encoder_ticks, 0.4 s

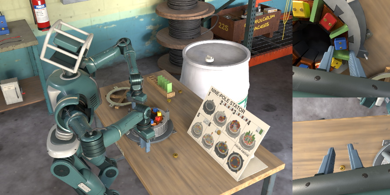R joints 126 71 -123 124 -81 85 21, 361 -301 133, 1 0 -100, -49 87 0, 30. L joints 107 27 -108 118 100 -74 -43, 357 64 96, -1 0 -100, -77 64 1, 33. Torso joints 382. Base. Camera 279 -1450 1130, 7 85 -53, 99 -12 -5
3477,2855,647,3464,1130,3010,2282,30,3266,2354,814,3385,3184,1208,1559,33,382,0,0,2048

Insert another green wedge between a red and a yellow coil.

3477,2855,647,3464,1130,3010,2282,30,3266,2354,815,3385,3184,1208,1559,48,382,0,0,2048
